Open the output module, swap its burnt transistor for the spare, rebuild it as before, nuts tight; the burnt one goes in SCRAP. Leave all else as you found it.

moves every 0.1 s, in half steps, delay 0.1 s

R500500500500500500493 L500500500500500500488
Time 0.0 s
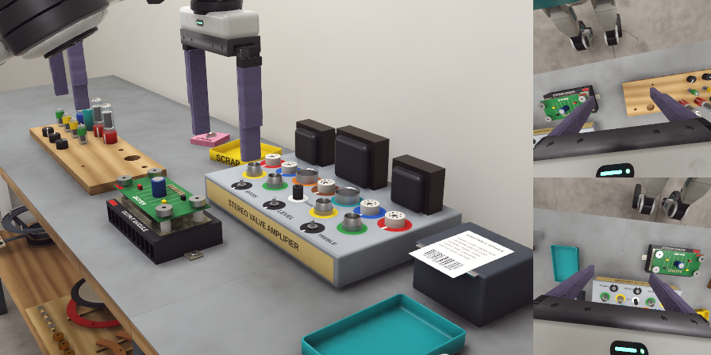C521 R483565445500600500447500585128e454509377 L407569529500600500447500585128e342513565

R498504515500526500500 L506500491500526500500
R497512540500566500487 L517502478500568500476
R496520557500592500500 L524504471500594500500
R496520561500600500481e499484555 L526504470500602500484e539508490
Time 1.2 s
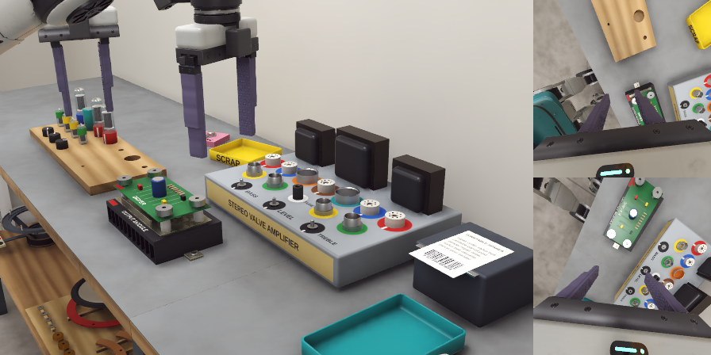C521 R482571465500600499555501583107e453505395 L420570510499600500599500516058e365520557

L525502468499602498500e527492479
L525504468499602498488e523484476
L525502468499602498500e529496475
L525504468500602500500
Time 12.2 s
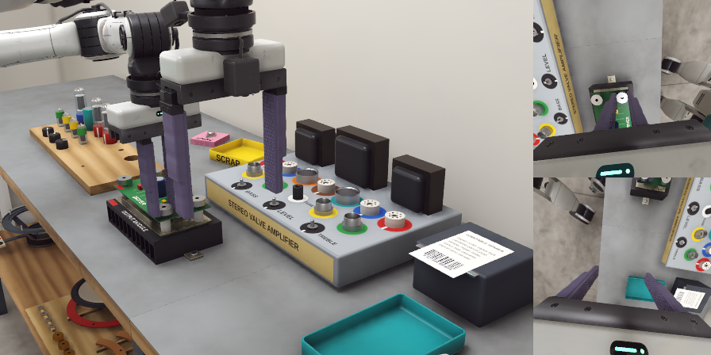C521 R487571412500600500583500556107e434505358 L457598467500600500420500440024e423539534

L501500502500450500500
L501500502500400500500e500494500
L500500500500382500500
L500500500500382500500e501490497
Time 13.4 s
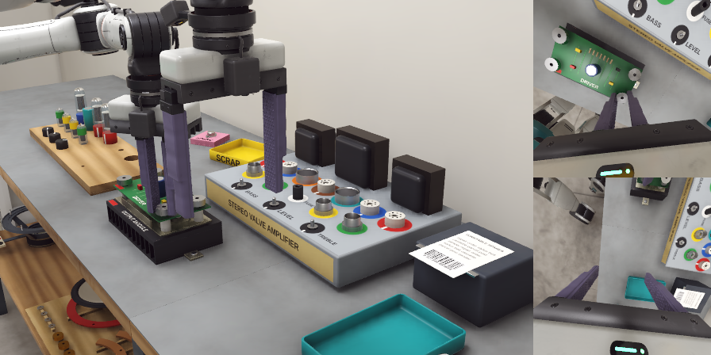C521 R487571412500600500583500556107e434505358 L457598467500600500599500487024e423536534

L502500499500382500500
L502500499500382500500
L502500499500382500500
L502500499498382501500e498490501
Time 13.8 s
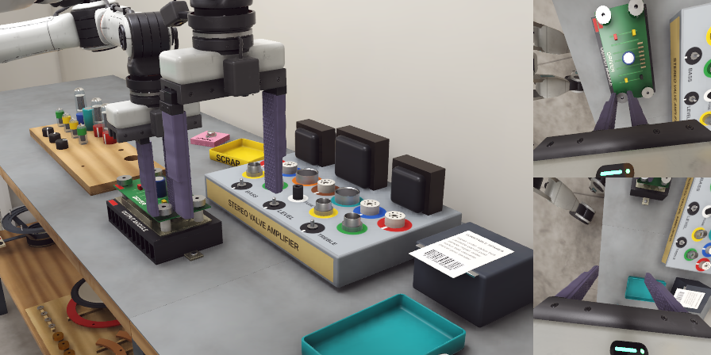C521 R487571412500600500583500556107e434505358 L457598467500600500573500569024e423535534

L502500499500382500500
L502500499500380500500
L502500499500380500500
L503500501500382500500e499488498
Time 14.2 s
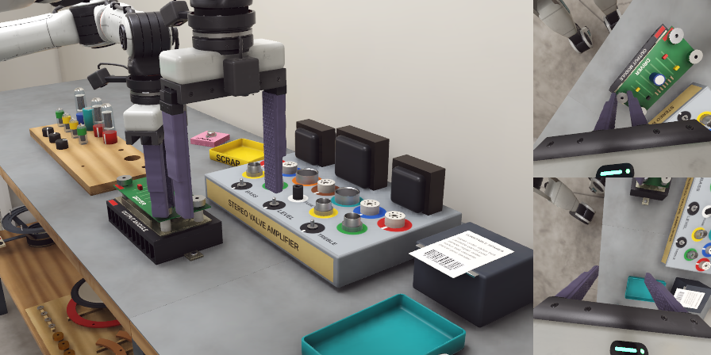C521 R487571412500600500583500556107e434505358 L457598467500600500492500600024e422533534

L503500501500382500500
L503500501500382500500
L503500501500382500500e497484499
L503500501500380500500
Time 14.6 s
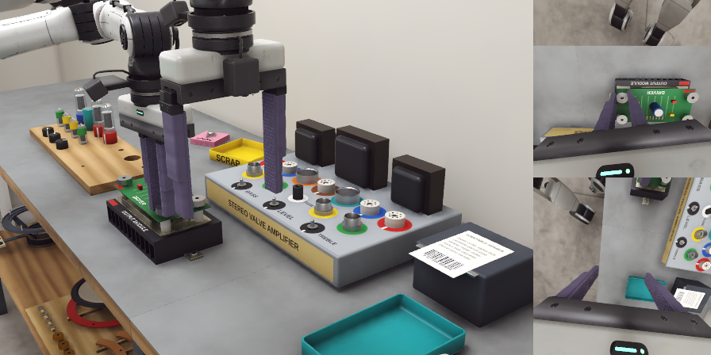C521 R487571412500600500583500556107e434505358 L457598467500600500418500557024e422530533

L503500501500380500500
L501500502500390500510
L501500502500432500500
L501500502500476500500
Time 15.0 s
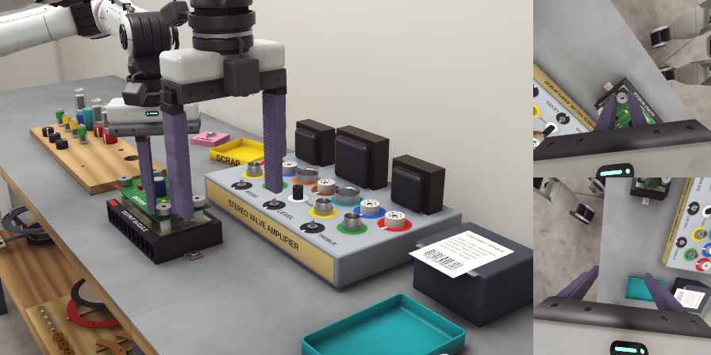C521 R487571412500600500583500556107e434505358 L457598467500600500401500486024e422528534

L501500502500496500500
hold
hold
L499500498500508500500
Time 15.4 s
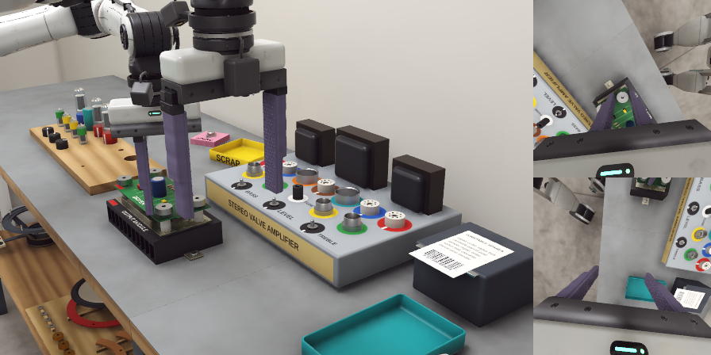C521 R487571412500600500583500556107e434505358 L457598467500600500401500485034e422528534

L499500498500550500500
L500500500500594500500e502504499
L500500500500614500500
L500500500500618500500
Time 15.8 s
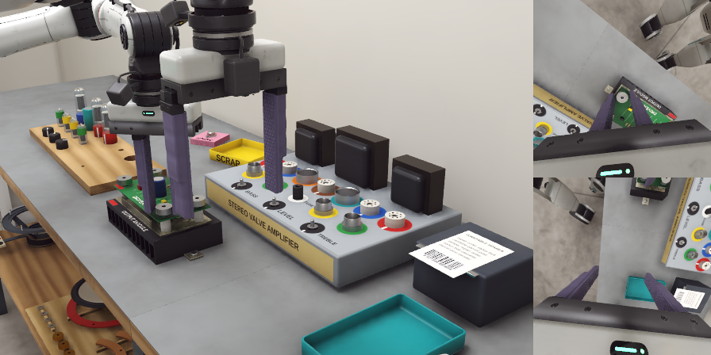C521 R487571412500600500583500556107e434505358 L457598467500600500409500541034e422530534

L500502500500618500500
L500500500500618500500e502506499
L500500500500618500500
L500500500499618498500
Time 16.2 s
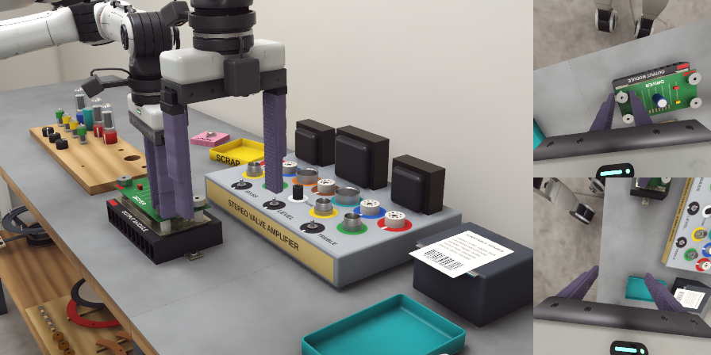C521 R487571412500600500583500556107e434505358 L457598467500600500486500599034e422532534

L500500500500618500500e502510499
L500500500502620499500
L500500500502620499500e500502500
L500500500500618500500
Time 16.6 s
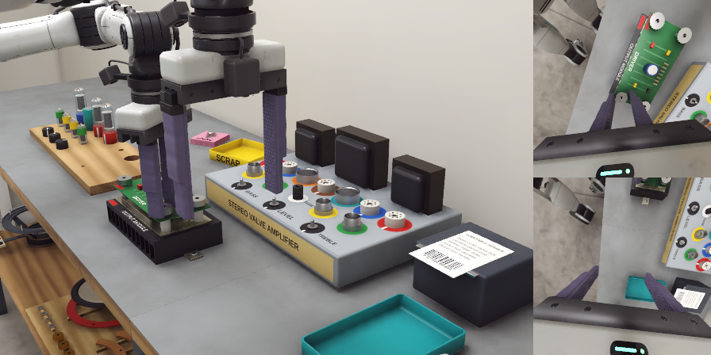C521 R487571412500600500583500556107e434505358 L457598467500600500560500580034e422534534

L500500500500618500500
L500500500500618500500
L500500500500618500500e500502500
L500500500500618500500
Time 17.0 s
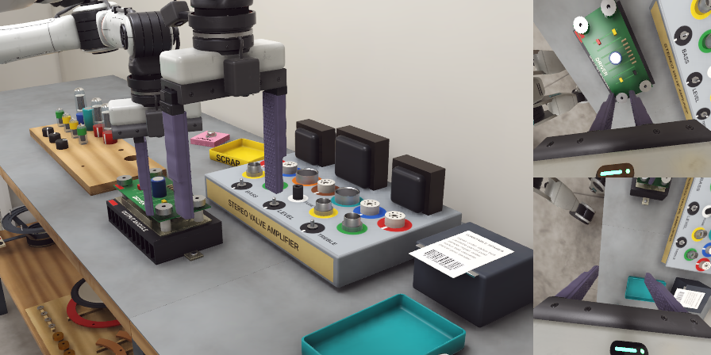C521 R487571412500600500583500556107e434505358 L457598467500600500600500504034e423536534

L500500500499618498500
L500500500499618498500
L500500500500618500500e502502496
L500500500502618499500
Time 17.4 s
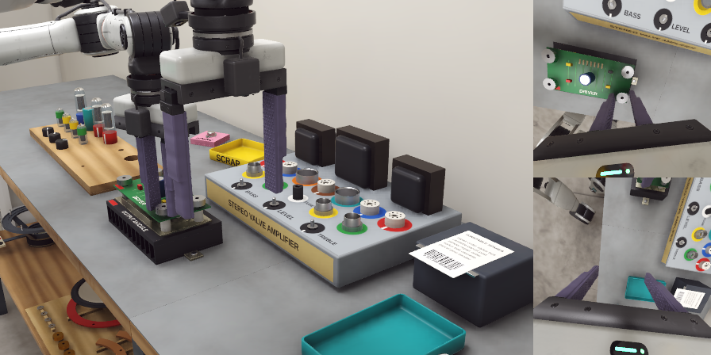C521 R487571412500600500583500556107e434505358 L457598467500600500566500425034e423537534

L500500500500618500500
L500502500500618500500e500502500
L502500499500618500500
L500498500499620498500
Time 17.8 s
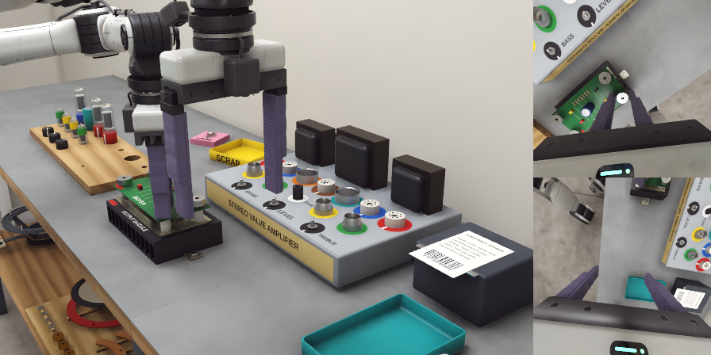C521 R487571412500600500583500556107e434505358 L457598467500600500483500401034e423538533

L500500500500620500500
L500502500500610500466e500502500
L500500500500568500500
L500498500500524500500
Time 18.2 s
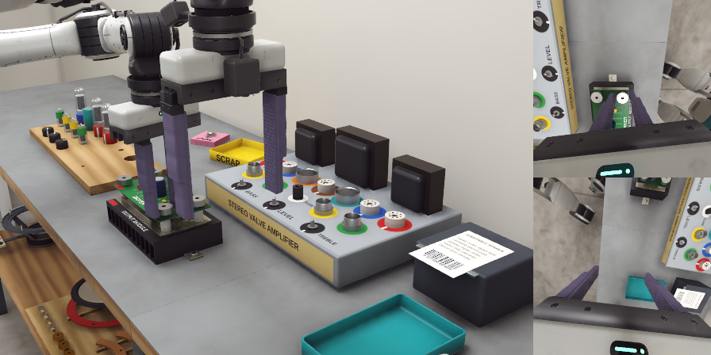C521 R487571412500600500583500556107e434505358 L457598467500600500421500439032e423539534

hold
hold
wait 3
L500500500500450500500
L500500500500402500500
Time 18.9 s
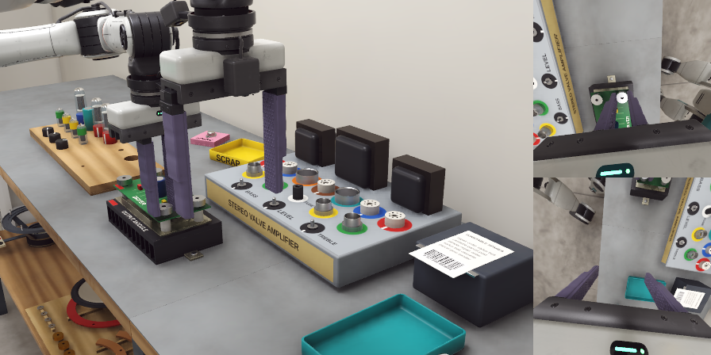C521 R487571412500600500583500556107e434505358 L457598467500600500423500436023e423539533

L501500502500384500500e500496500
L500500500500382500500
L500500500500380500500e498492504
L500500500500382500500
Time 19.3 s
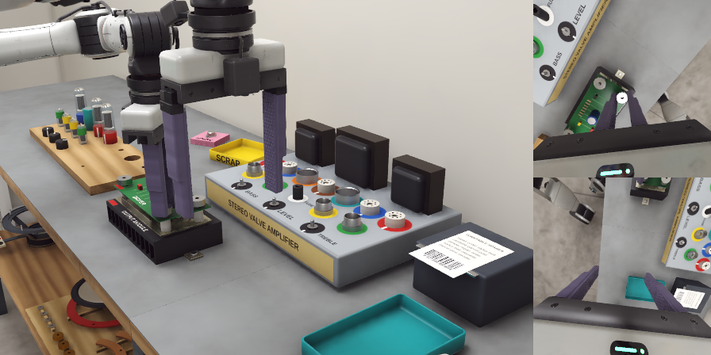C521 R487571412500600500583500556107e434505358 L457598467500600500499500400023e423538534

L500500500500382500500
L500500500500382500500e498490501
L500500500500382500500
L500500500500382500500
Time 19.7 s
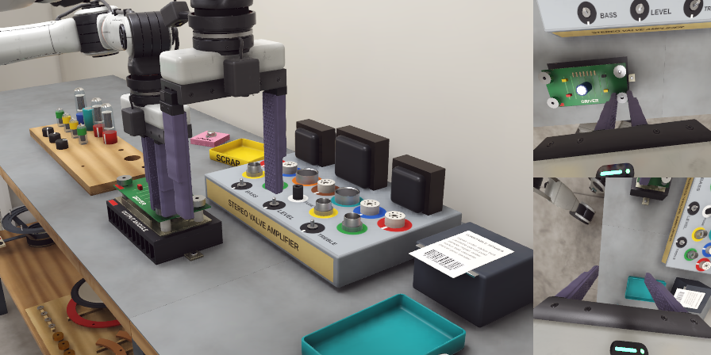C521 R487571412500600500583500556107e434505358 L457598467500600500577500436023e423536534

L500500500500380500500
L502500499500380500500e498490501
L502500499500382500500
L502500499500382500500
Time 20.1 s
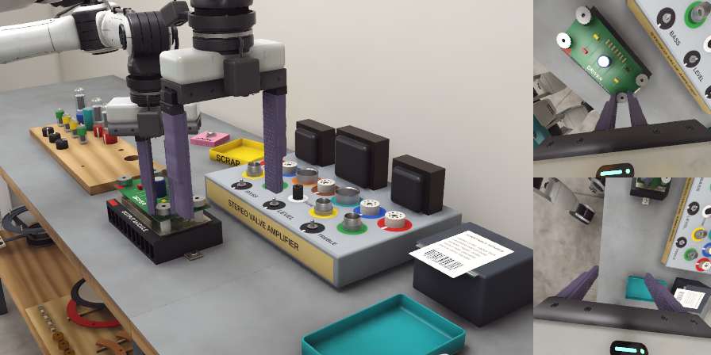C521 R487571412500600500583500556107e434505358 L457598467500600500598500520023e423535534

L502500499500382500500
L502500499500382500500e498490501
L502500499500382500500
L502500499500380500500
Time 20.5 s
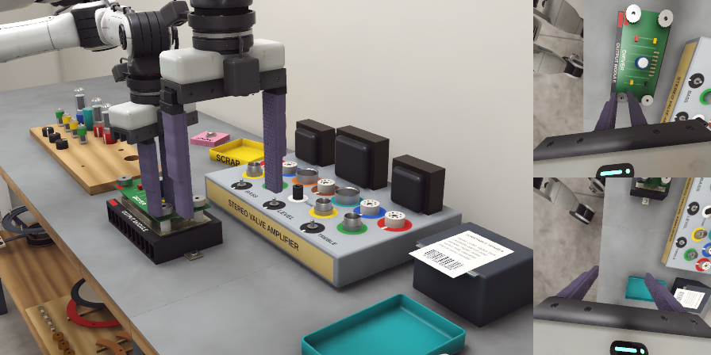C521 R487571412500600500583500556107e434505358 L457598467500600500546500589023e423533533

L502500499500380500500e497488502
L502500499500382500500
L503500501500382500500
L503500501499382498500e497486502
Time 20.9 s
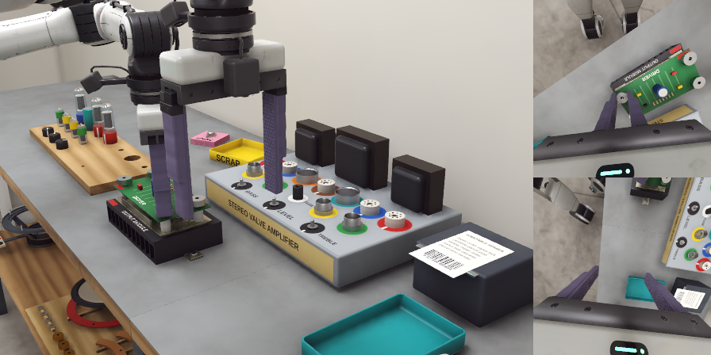C521 R487571412500600500583500556107e434505358 L457598467500600500460500591023e422532533

L503500501499382498500
L503500501500382500500
L503500501500380500500
L501500502500388500511e497486499
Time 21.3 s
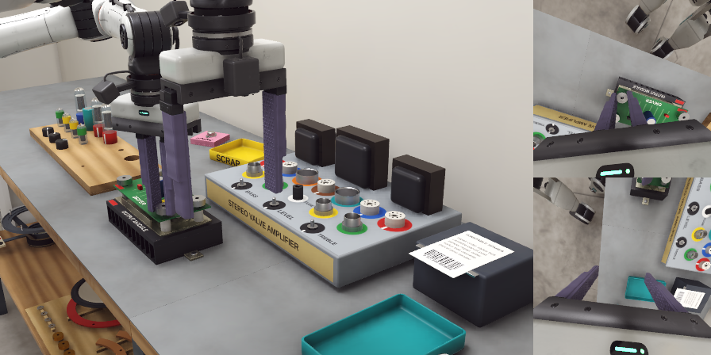C521 R487571412500600500583500556107e434505358 L457598467499600500404500526023e422529533

L501500502500432500500
L501500502500476500500
hold
L500500500
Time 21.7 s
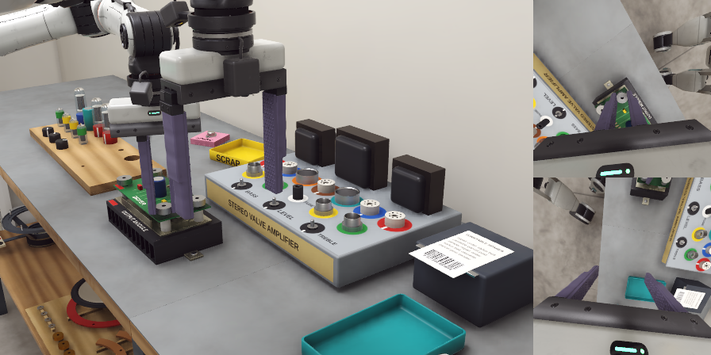C521 R487571412500600500583500556107e434505358 L457598467500600500401500484034e422528533

hold
L499500498500508500500
L500500500500550500500
L500500500500594500500
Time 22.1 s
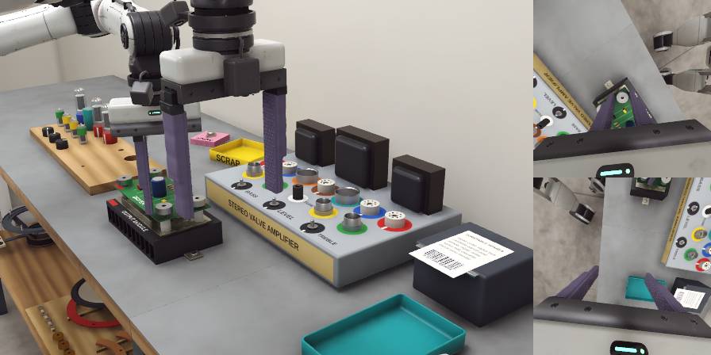C521 R487571412500600500583500556107e434505358 L457598467500600500400500491034e422529533

L500500500499614498500e501508502
L500500500499618498500
L500500500502618499500
L500502500502618499500
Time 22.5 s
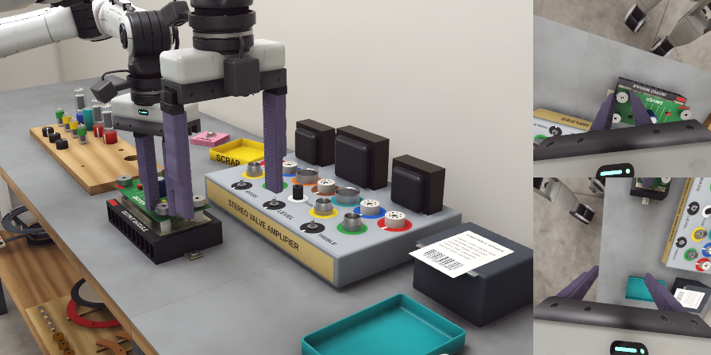C521 R487571412500600500583500556107e434505358 L457598467500600500428501569034e422531534

L500500500500618500500e502506499
L500500500500618500500
L500498500500618500500
L500500500500618500500
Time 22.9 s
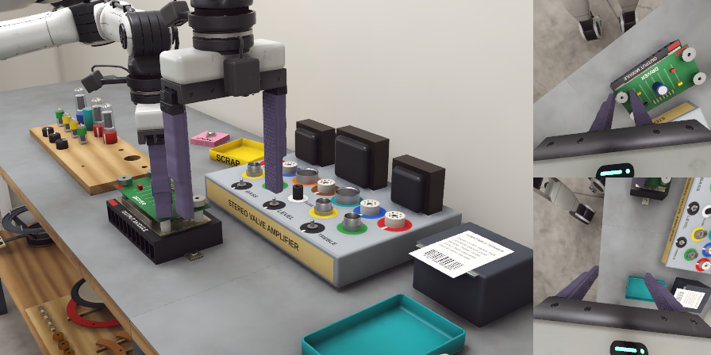C521 R487571412500600500583500556107e434505358 L457598467500600500508500600034e422533534

L501502502500618500500e502506499
L500500500502618499500
L500500500502618499500
L500500500500620500500e502506496
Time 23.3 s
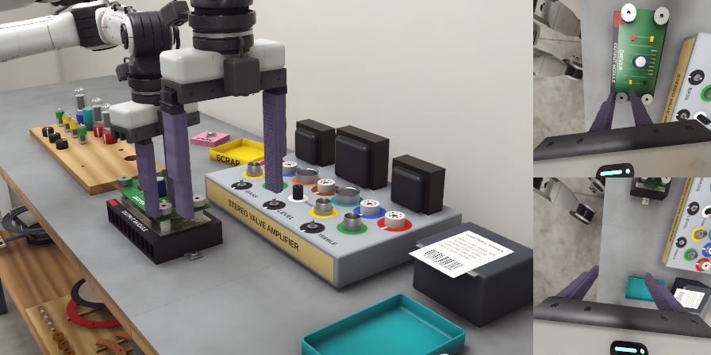C521 R487571412500600500583500556107e434505358 L457598467500600500582500557034e423535534

L500500500500620500500
L500500500500618500500
L500500500500618500500e499504503
L500500500500618500500
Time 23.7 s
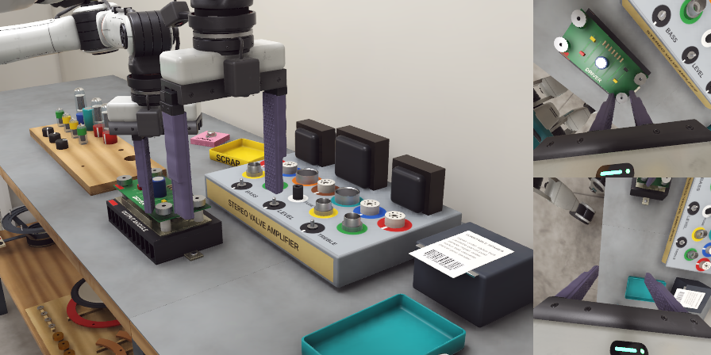C521 R487571412500600500583500556107e434505358 L457598467500600500596500471034e423536534

L500500500500618500500
L500502500500618500500e500504500
L500500500499618498500
L500498500499618498500
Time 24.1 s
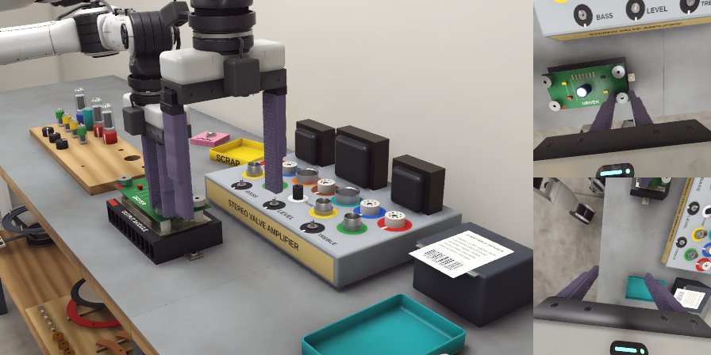C521 R487571412500600500583501556107e434505358 L457598467500600500538500407034e423538534

L500500500500618500500
L500502500500618500500e500498500
L500500500500620500500
L500498500500612500466
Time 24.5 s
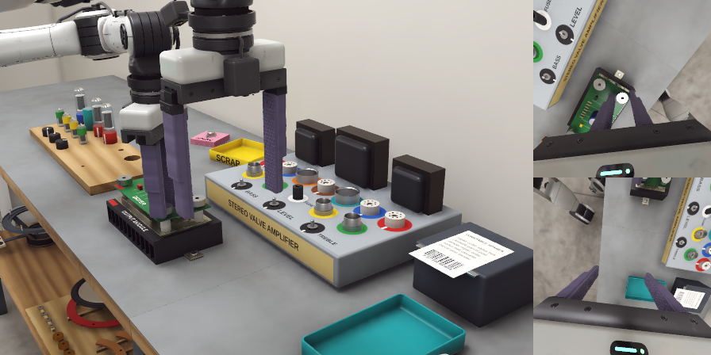C521 R487571412500600500583500556107e434505358 L457598467500600500452500412034e423538534

L499500498500568500500
L500500500500524500500
L500500500
hold
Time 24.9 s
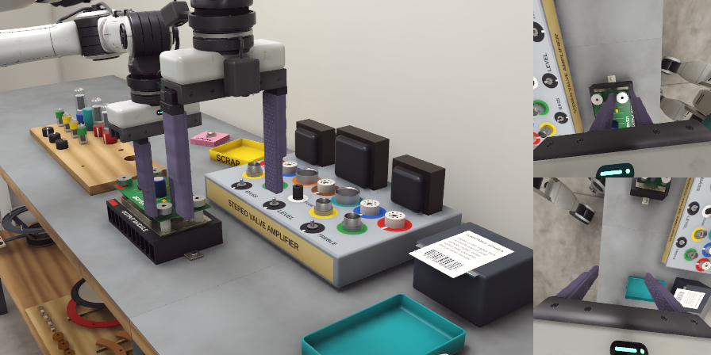C521 R487571412500600500583500556107e434505358 L457598467500600500420500440025e423539533

hold
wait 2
L501500502500450500500
L501500502500400500500e498494504
L500500500500384500500
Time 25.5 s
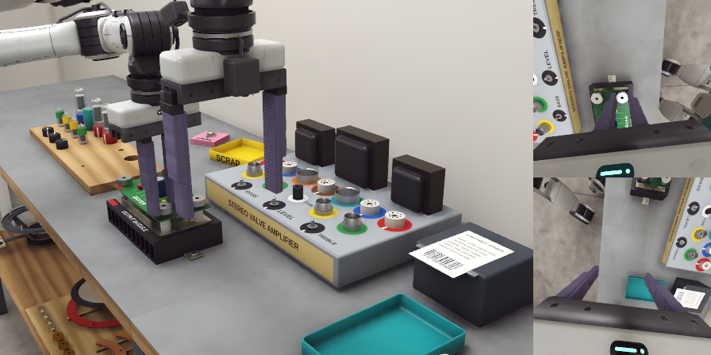C521 R487571412500600500583500556107e434505358 L457598467500600500438500422024e423538534

L500500500500382500500
L500500500500382500500e500496500
L500500500500382500500
L500500500500382500500e498488501
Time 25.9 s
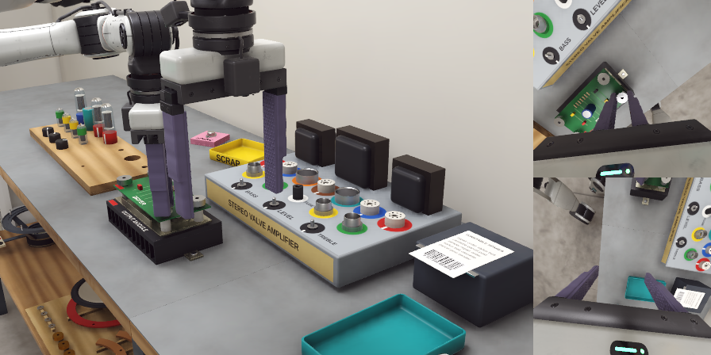C521 R487571412500600500583500556107e434504358 L457598467500600500521500402024e423538534

L500500500500380500500
L500500500500380500500
L500500500500382500500
L500500500500382500500e498490501
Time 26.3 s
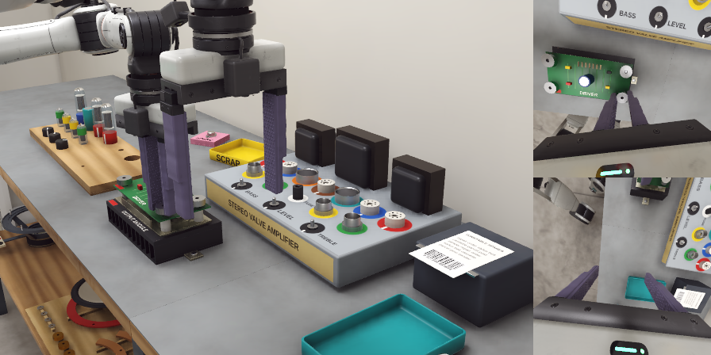C521 R487571412500600500583500556107e434505358 L457598467500600500589500455024e423537534

L502500499500382500500
L502500499500382500500
L502500499500382500500
L502500499500382500500e498490501
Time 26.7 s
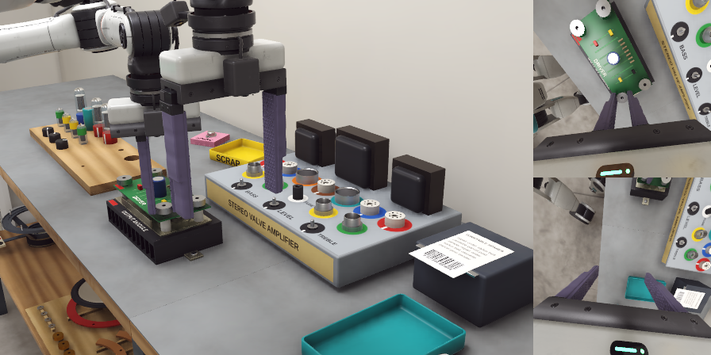C521 R487571412500600500583500556107e434505358 L457598467500600500591500541024e423535534

L502500499500380500500
L502500499500380500500
L502500499500382500500e498492501
L502500499500382500500
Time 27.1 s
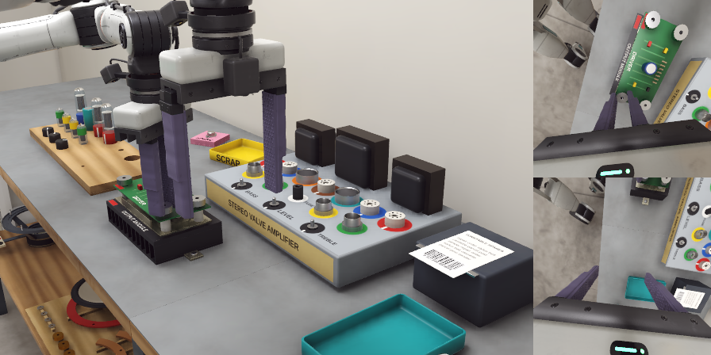C521 R487571412500600500583500556107e434505358 L457598467500600500525500597024e422533533

L503500501500382500500e497488502
L503500501500382500500
L503500501500380500500
L503500501500380500500e497486502
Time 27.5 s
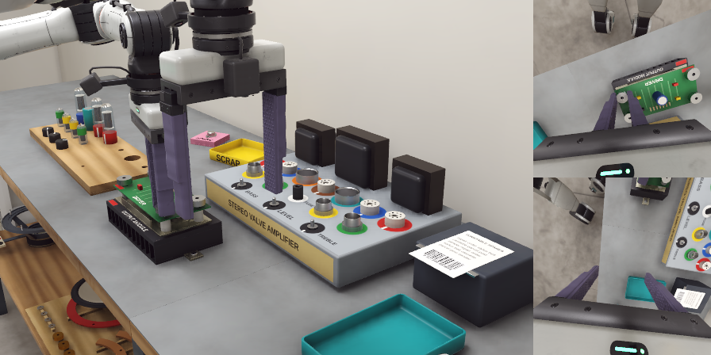C521 R487571411500600500583500556107e434505358 L457597467500600500441500580024e422531533

L503500501500382500500
L503500501500382500500
L501500502500390500510
L501500502500430500500
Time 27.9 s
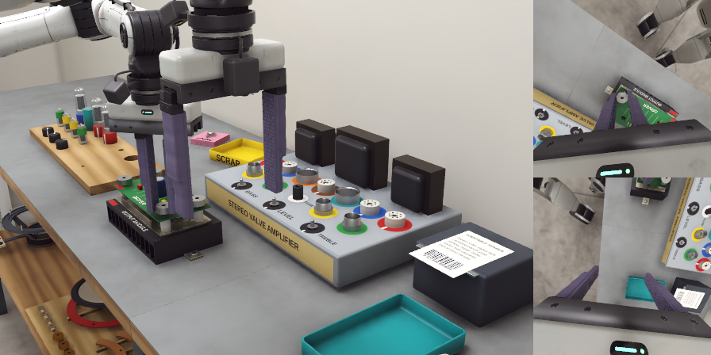C521 R487571412500600500583500556107e434505358 L457597467500600500400500505024e422529533

hold
hold
hold
L499500498500500500500
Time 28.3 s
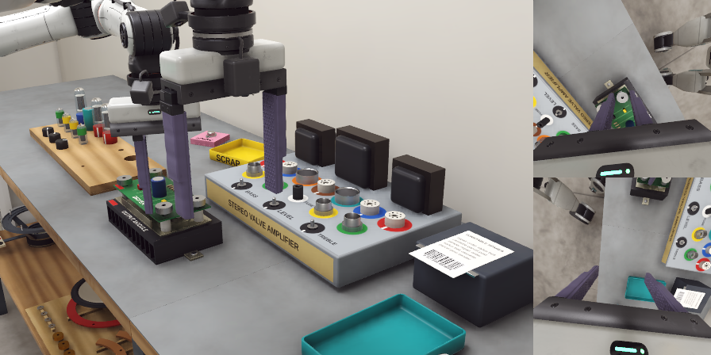C521 R487571412500600500583500556107e434505358 L457597467500600500401500484034e422529534

L499500498500508500500e499492498
L500500500500548500500
L500500500500590500500
L500500500500610500500
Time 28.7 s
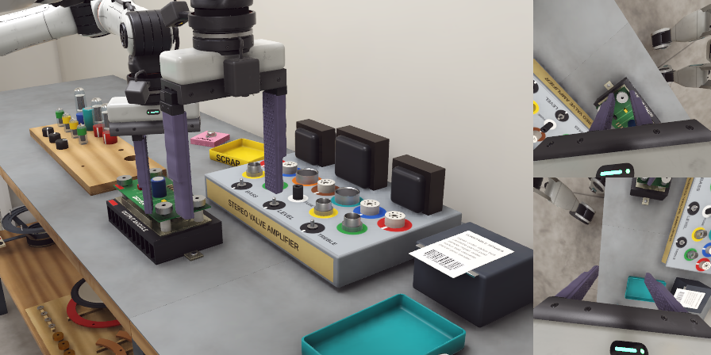C521 R487571412500600500583500556107e434505358 L457597467500600500400500509034e422529534

L500500500500614500500e502506499
L500500500500614500500
L500500500500612500500
L500502500500612500500
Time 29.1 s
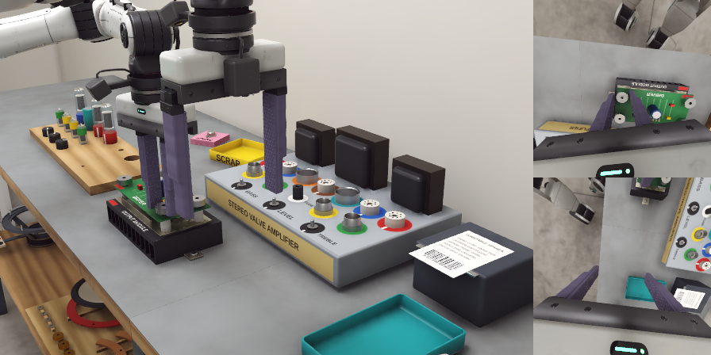C521 R487571412500600500583500556107e434505358 L457597467500600500441500581034e422531534

L500502500500614500500e499504503
L500500500499614498500
L500498500499614498500
L500500500502614499500
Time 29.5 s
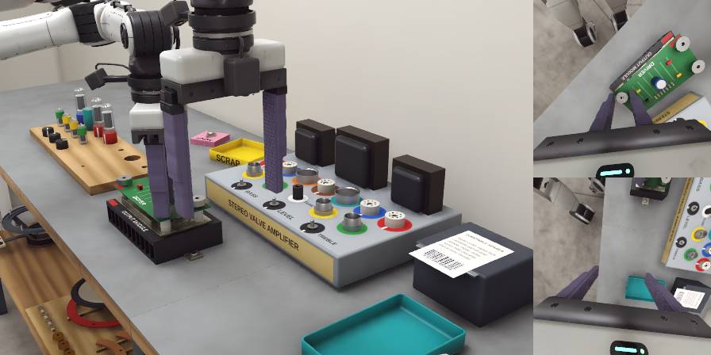C521 R487571412500600500583500556107e434505358 L457598467500600499522501598034e422533534

L500500500502614499500
L500500500500614500500e502504496
L501500502500604500465
L500500500500566500500
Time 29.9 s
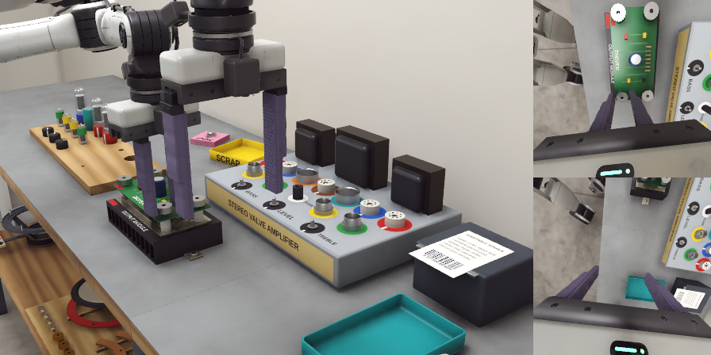C521 R487571412500600500583500556107e434505358 L457598467500600500588500548034e423535534

L500500500
hold
hold
hold
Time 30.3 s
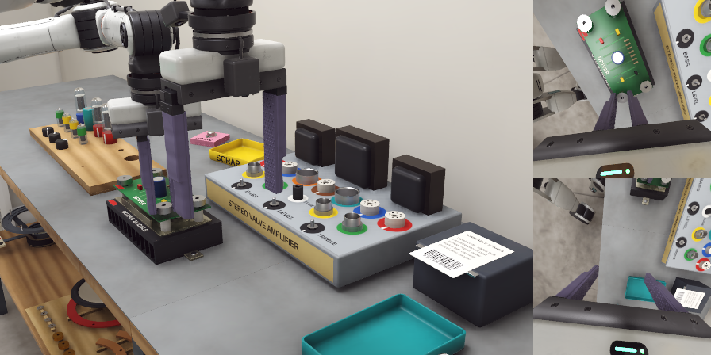C521 R487571412500600500583500556107e434505358 L457597467500600500595500530024e423535534

L502500499500492500500
L502500499500452500500
L502500499500410500500e498490501
L502500499500390500500
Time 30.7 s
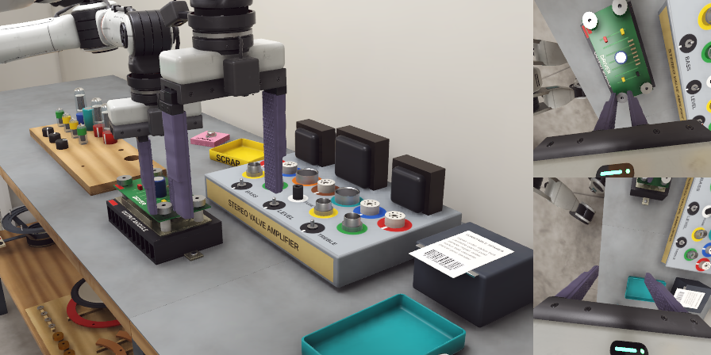C521 R487571412500600500583500556107e434505358 L457597467500600500585501552024e423535534

L502498499500386500500
L502498499500384500500
L502498499500384500500e499488498
L503498501500386500500
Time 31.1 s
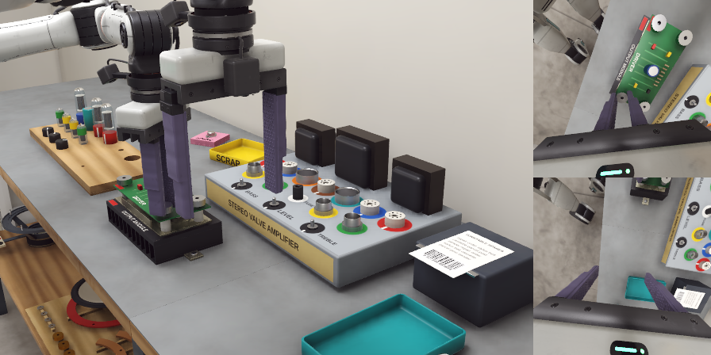C521 R487571412500600500583500556107e434505358 L457597467500600500517500598024e422533534

L503498501500386500500
L503498501500384500500e497482499
L503496501502384499500
L503496501502384499500
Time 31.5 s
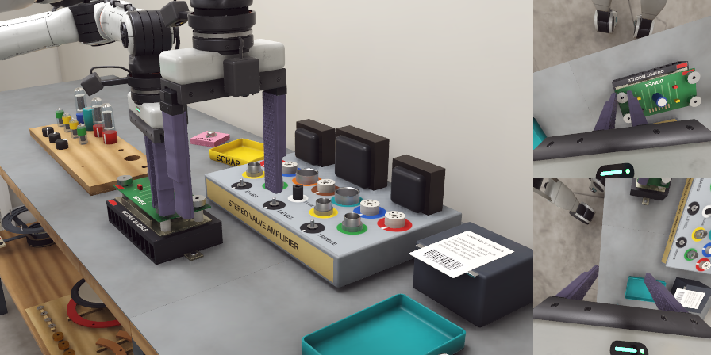C521 R487571412500600500583500556107e434505358 L457597467499600500437500578024e422530533

L503496501502386499500
L500496500500386500500
L500498500500392500500e495484503
L500500500500434500500
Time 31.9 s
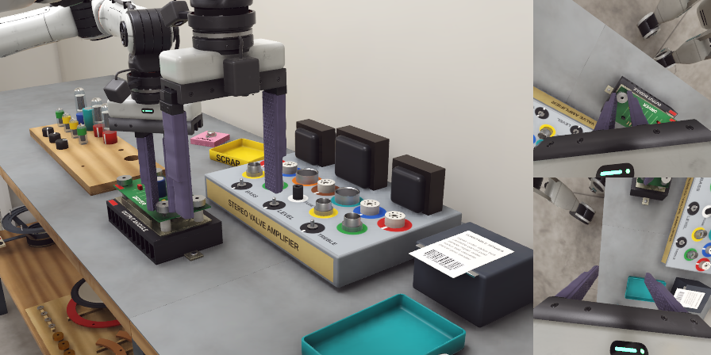C521 R487571412500600500583500556107e434505358 L457597467500600500400500504024e422528533

L500500500500478500500
L500500500500496500500
hold
hold
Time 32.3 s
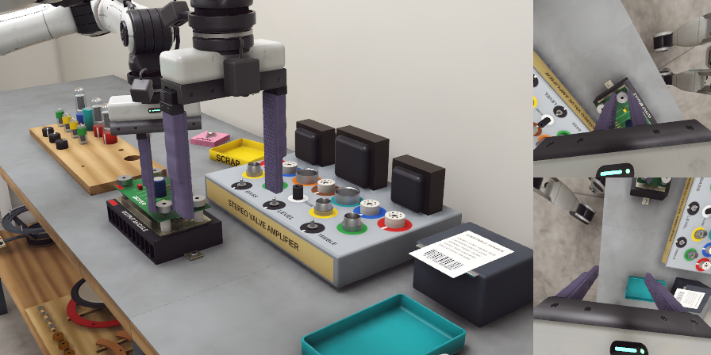C521 R487571412500600500583500556107e434505358 L457597467500600500401500484024e422527533

L494480494500514500500
L488464484500532500500
L477472467500562500500
L468490456500588500500
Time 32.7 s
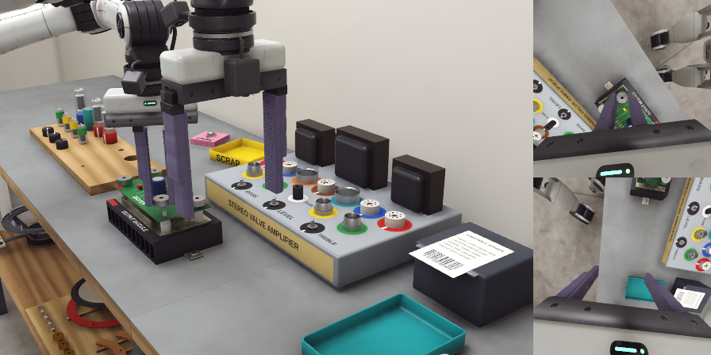C521 R487571412500600500583500556107e434505358 L454592463500600500400500510024e422526531

L465500451500600500500
L465504451500602500500e512506471
L469510458500602500500e510506475
L477520467500602500500e511518479
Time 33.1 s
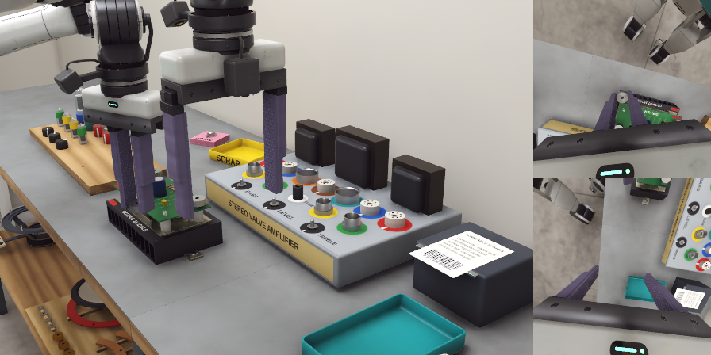C521 R487571412500600500583500556107e434505358 L447592454500600500428500569024e425527525

L484534479500602500500e509526487
L490544488498602501500
L496550493500602500500
L499554498500602500500
